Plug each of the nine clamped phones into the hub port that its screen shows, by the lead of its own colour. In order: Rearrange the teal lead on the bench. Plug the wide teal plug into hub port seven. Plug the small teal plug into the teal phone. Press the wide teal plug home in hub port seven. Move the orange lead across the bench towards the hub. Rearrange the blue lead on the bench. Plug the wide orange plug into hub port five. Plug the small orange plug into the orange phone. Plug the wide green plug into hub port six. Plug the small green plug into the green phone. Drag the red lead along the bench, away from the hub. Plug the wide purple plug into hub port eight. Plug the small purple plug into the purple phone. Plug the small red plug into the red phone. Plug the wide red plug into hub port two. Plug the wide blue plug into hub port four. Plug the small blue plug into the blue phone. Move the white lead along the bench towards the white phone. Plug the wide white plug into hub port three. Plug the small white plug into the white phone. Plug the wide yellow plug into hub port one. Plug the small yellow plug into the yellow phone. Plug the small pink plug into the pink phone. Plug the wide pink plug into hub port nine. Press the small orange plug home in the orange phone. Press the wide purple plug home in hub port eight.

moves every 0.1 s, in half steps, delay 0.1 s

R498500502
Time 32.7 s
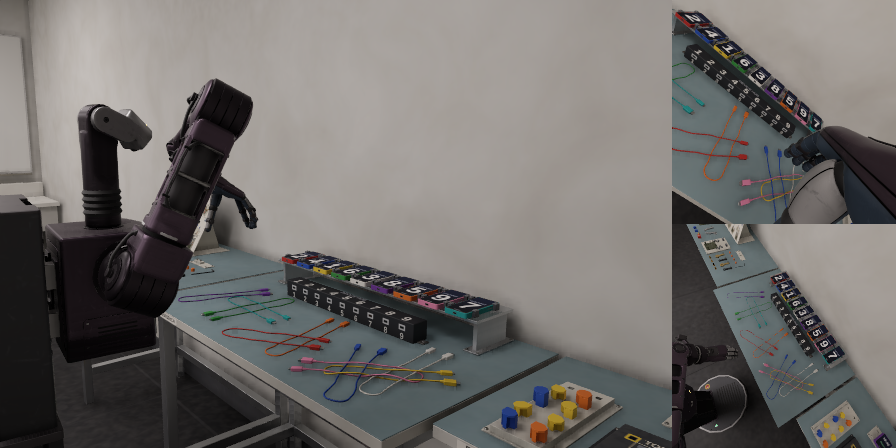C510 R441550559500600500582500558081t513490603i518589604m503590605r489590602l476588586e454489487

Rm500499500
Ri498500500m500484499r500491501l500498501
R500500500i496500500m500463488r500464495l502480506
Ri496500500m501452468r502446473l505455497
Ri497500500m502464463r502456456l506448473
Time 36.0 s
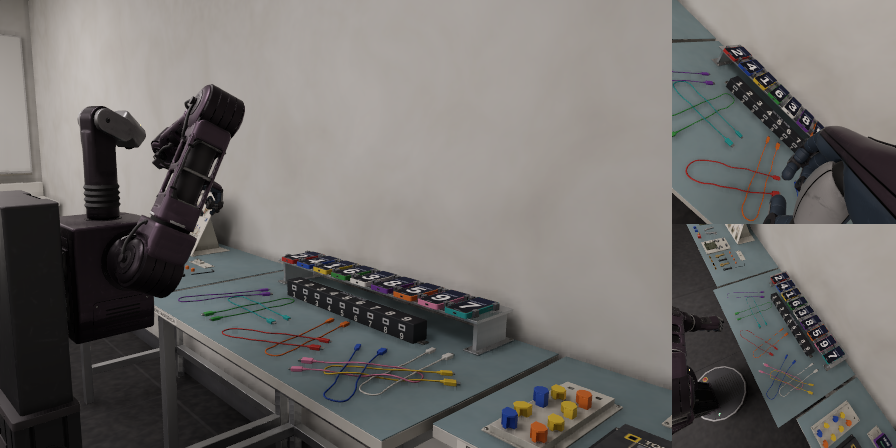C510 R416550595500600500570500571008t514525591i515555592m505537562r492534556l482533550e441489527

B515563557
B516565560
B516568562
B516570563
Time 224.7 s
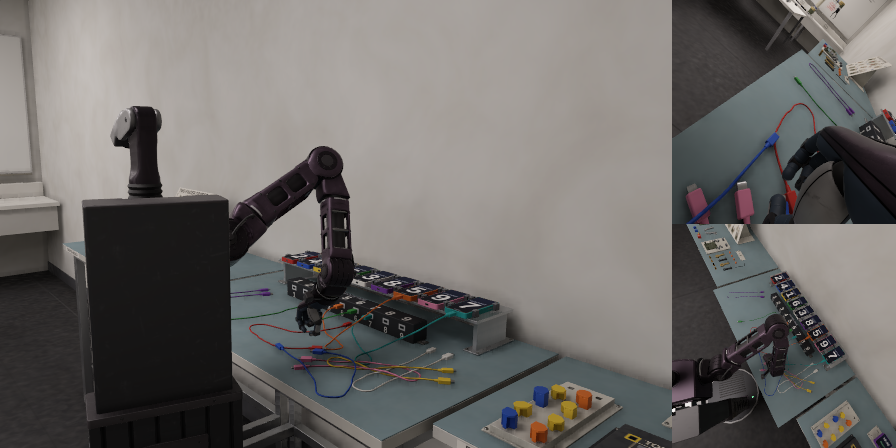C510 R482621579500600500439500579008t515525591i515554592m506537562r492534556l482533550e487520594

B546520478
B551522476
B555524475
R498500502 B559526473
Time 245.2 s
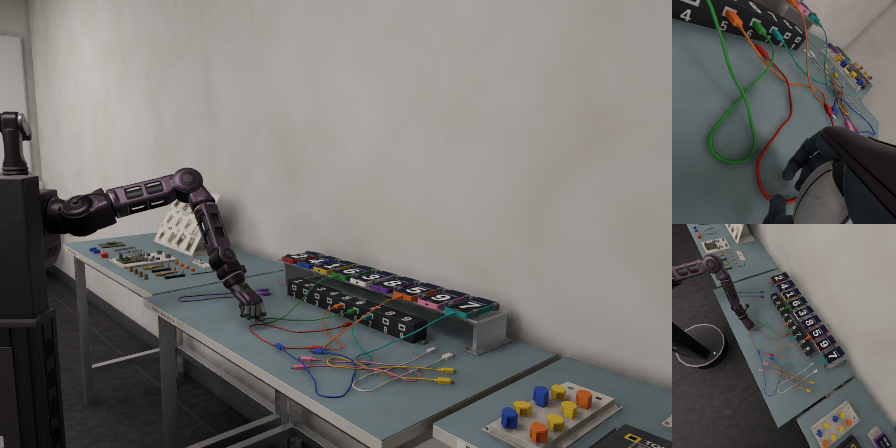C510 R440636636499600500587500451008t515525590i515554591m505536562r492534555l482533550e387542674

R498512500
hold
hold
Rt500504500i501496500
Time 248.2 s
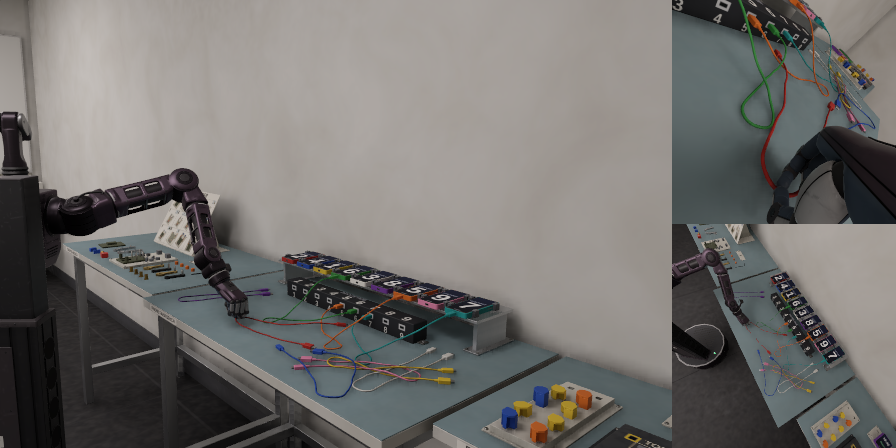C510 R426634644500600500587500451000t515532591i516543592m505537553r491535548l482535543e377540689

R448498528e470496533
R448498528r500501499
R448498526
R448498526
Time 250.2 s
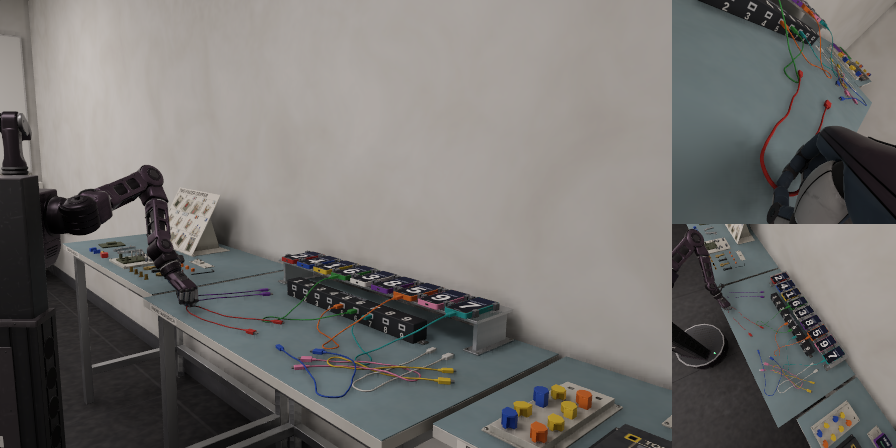C510 R386634666500600500587500451000t515532591i516543592m505537553r491536547l482535543e342540712

Rt501510493i502492493m500500502r500500501l500499501
Rt500497499i500505498m500500504r500498506l500500503
Rt499489500i498514499m500499508r500498505l501498506
Rt500486501i498516500r500499507
Ri498512501l500499503
Rt500496500m500500503r500500502
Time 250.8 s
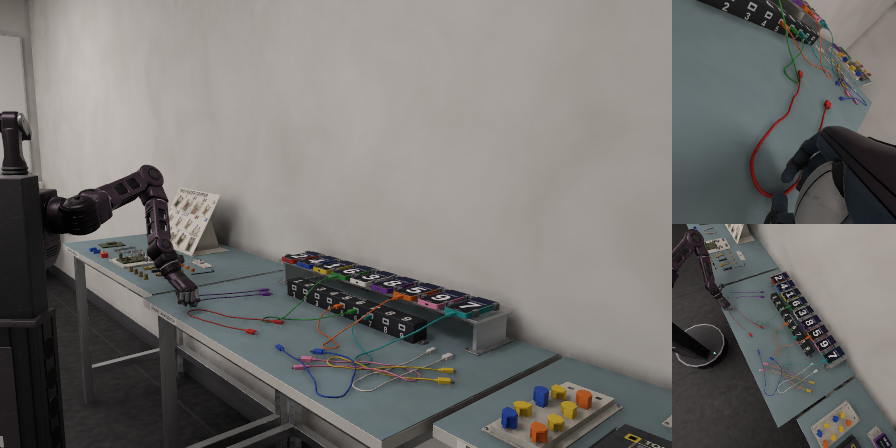C510 R386634666500600500587500451012t514522591i514557591m505536560r492534554l482533549e342540712

Ri500501500r500500501l500500501
R498496500i500499500m500500501
R498484500
R498468498
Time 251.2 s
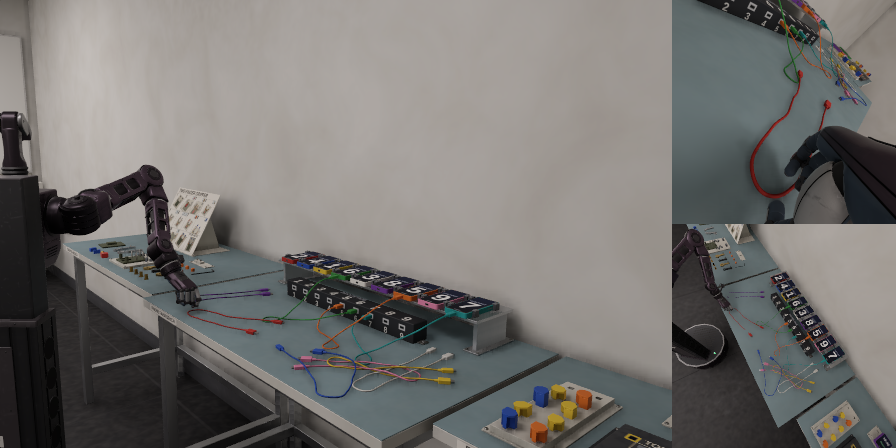C510 R386633666500600500587500451015t514520591i514559591m505536562r492534555l482533550e341539712

R496454498
R498448498
R498452500
R500458500
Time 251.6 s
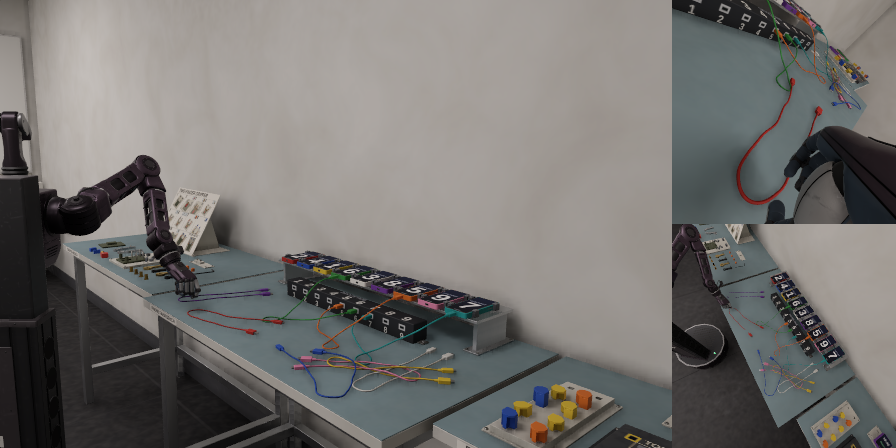C510 R386623666500600500587500451014t514520591i514558591m505536562r492534555l482533550e339528709

R500474502
R500488500
hold
hold
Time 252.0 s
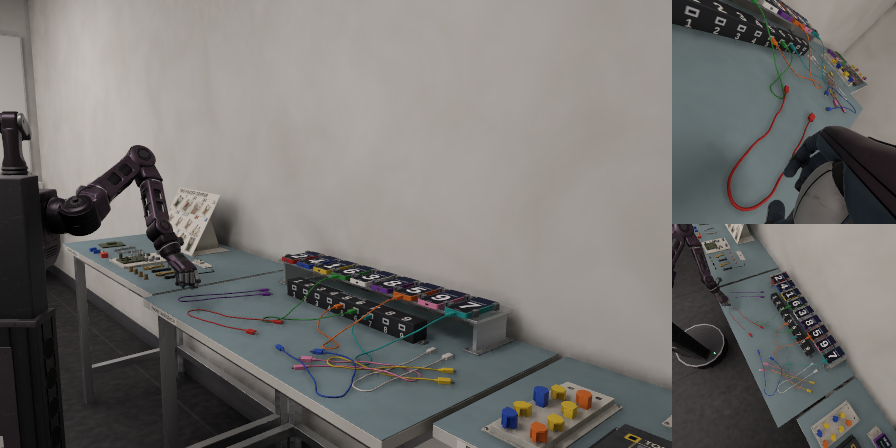C510 R386619666500600500587500451014t514520591i514558591m505536562r492534555l482533550e338524707

hold
hold
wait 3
R484502532500518500500t500501500i500499500
R467504571500538500500t501506498i501494498m500500498r500500499l500500499
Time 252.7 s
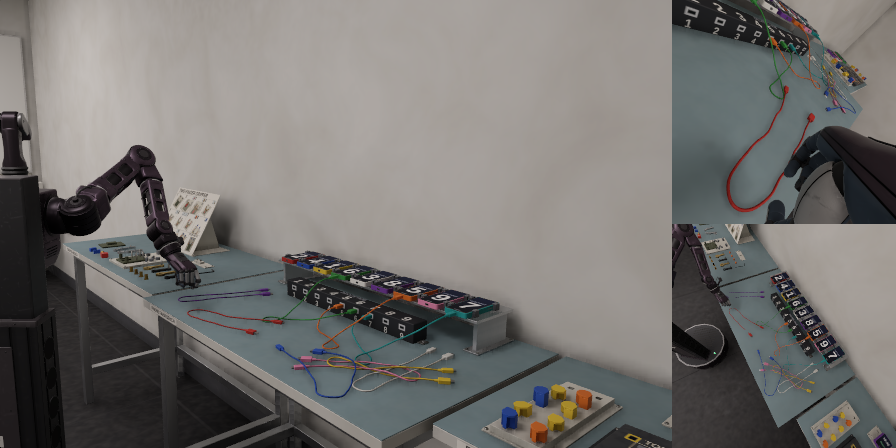C510 R386619668500600500585500447014t514520591i514558591m505536562r492534555l482533550e335523708

R456502599500550500500t500502499i500498499m500501500r500499500l500499500
R450504611500556500500t501507498i501493498m500500498r500500498l500500499
R449506617500560500500t500499500i500499500m500500501r500500501l500500501
R449508617500562502500t500505498i501494498m500500499r500501499l500500499e475520509
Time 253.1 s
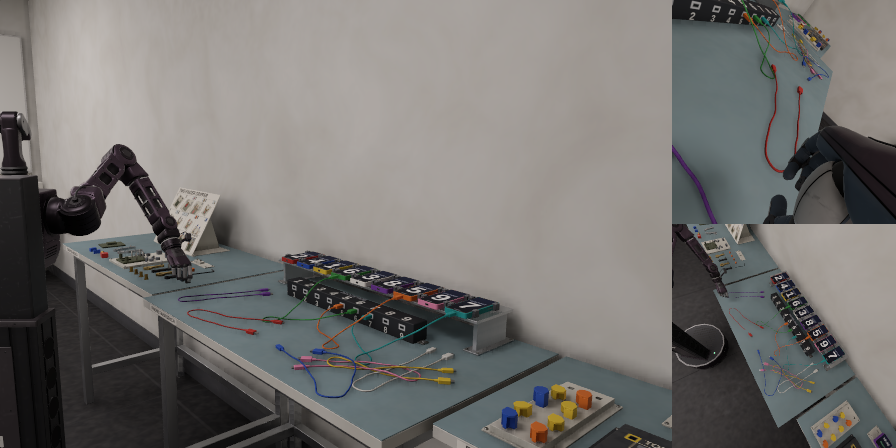C510 R376620691501600500557499418006t515526589i515552590m505537561r492534554l482533549e318525710

R452506611500558502500t500499501i500500501m500500501r500500501l500500501e499520508
R458502600500552500500t501506498i501494498m500500499r500500499l501500499
R466502582502542500500t500498502i499503502m500500501r500500501l501500501
R472502563502534500500m500500501
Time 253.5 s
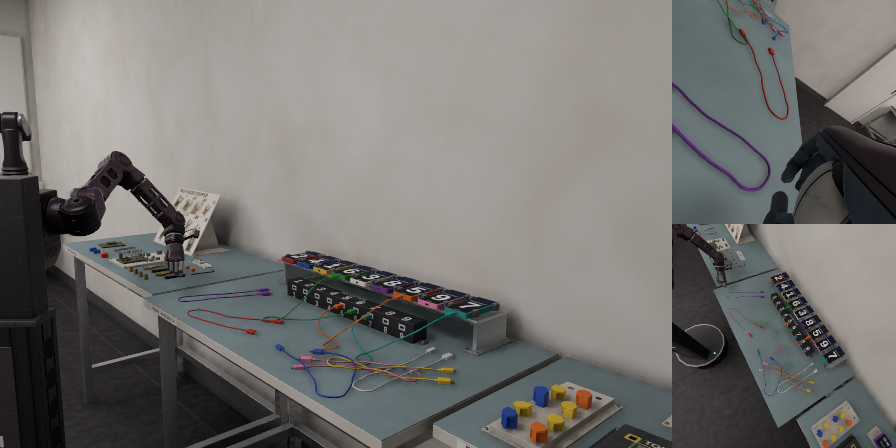C510 R366621713500600499522499403002t515528589i516549589m505536561r492534555l482533549e317531713

R486500535500520500500l500500501
hold
R500500498
hold
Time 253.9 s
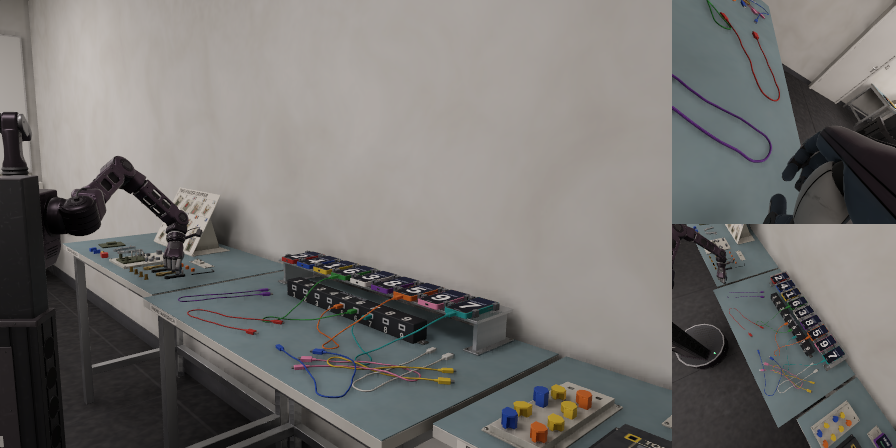C510 R364621717500600499514499401007t515525591i515554591m505536562r492534556l482533550e318533714

hold
hold
R500498498
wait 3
B499497500
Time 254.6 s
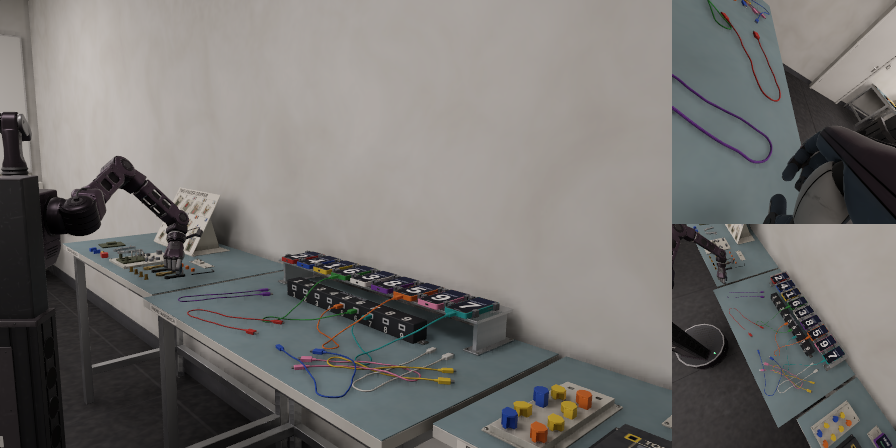C510 R365621717500600499514499401007t514525591i515554591m505536562r492534556l482533550e318533714

B498491500
B496481500
R504500497 B494470500
B491460500
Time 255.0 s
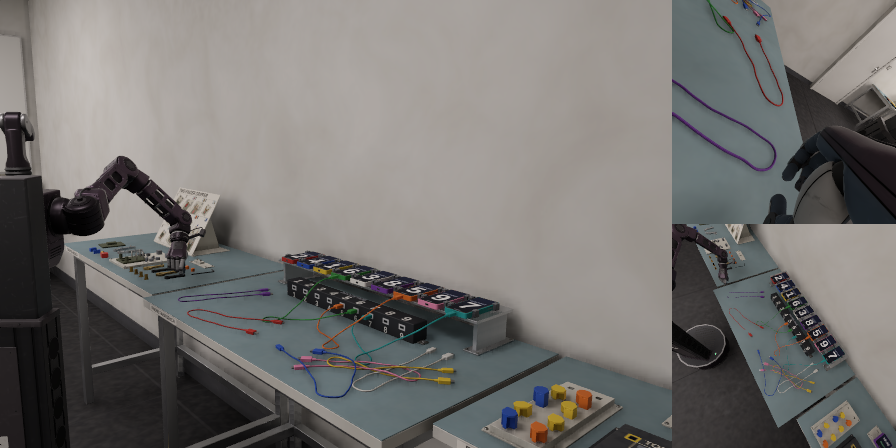C510 R371621716501600499514499401007t514525591i515554591m505536562r492534556l482533550e326533712

B490453500
B488447500
B488443500
B487440500
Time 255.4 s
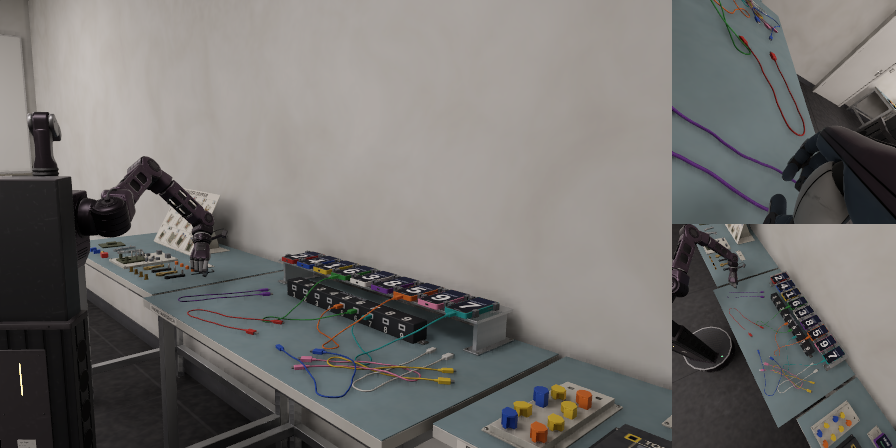C510 R395621712500600499514499401007t514525591i515554591m505536562r492534556l482533550e348533709

B487440500
B486439500
B487442500
R496498498 B488447499
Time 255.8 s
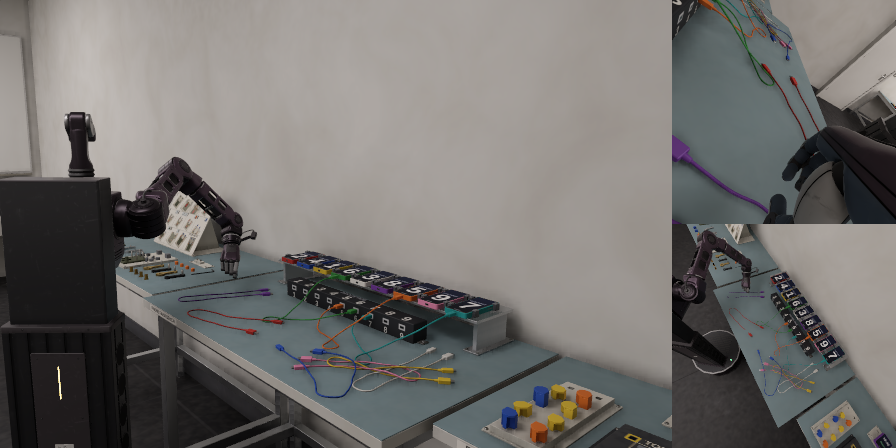C510 R421622708500600499514499401007t514525591i515554591m505536562r492534556l482533550e374533704

B490453499
B492461500
B494469500
B495479500
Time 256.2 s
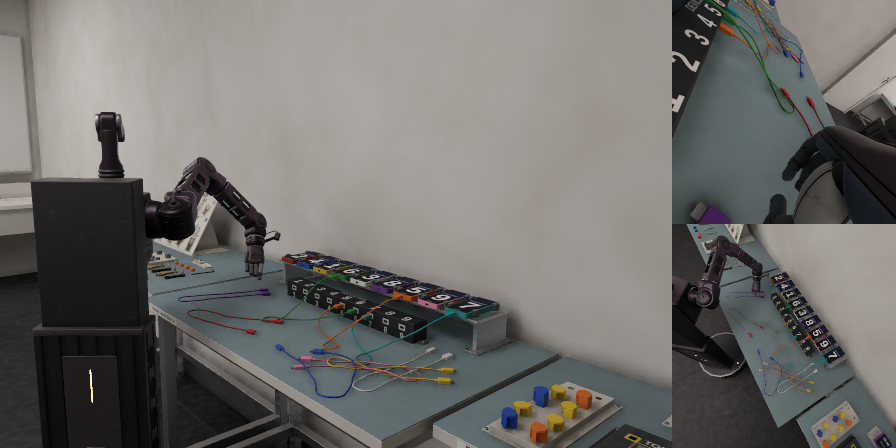C510 R439622705500600499514499401007t515525591i515554591m505536562r492534556l482533550e392533701

B497490500
hold
hold
hold
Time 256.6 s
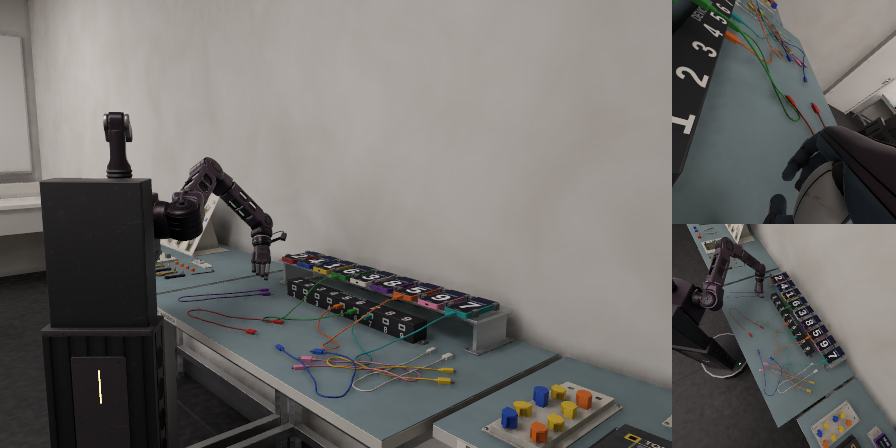C510 R441621704500600499514499401007t515525591i515554591m505536562r492534556l482533550e394533701

hold
hold
hold
hold
